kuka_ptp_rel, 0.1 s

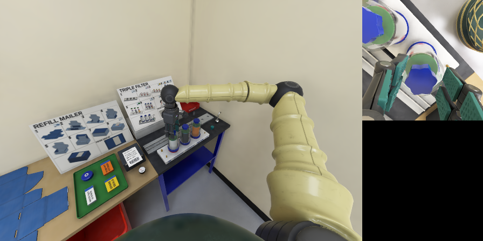R joints 102 46 84 120 98 88 -156, 621 -117 984, 0 0 -100, -77 64 0, 52. Torso joints 605. Base. Head -16 39. Camera 133 -25 1465, 75 -22 -63, -28 -96 0

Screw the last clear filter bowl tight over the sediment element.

PTP_REL {A1 0.01, A2 -0.07, A3 0.02, A4 -0.13, A5 0.05, A6 0.01, A7 -0.09}
GRIP(26.1)
